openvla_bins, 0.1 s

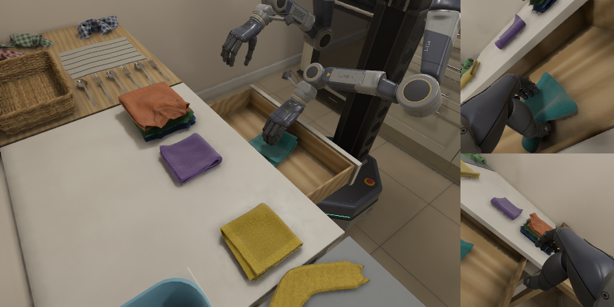R 30 -317 1032, -25 83 51, -69 21 -69, 65, tips 15 7 125, 21 87 125, 4 87 125, -13 87 122, -28 90 109. L 158 -64 1047, -8 74 66, 82 -33 47, 66, tips 15 -6 124, 21 -87 125, 4 -87 125, -12 -88 121, -28 -89 109. Base. Camera 1415, 0 -70 -71

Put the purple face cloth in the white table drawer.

127 128 128 129 128 128 175 128 128 128 128 128 128 128 128 128 128 128 128 128 128 128 128 126 127 129 129 127 177 128 128 128 128 128 128 128 128 128 128 128 128 128 128 128 128 128 128
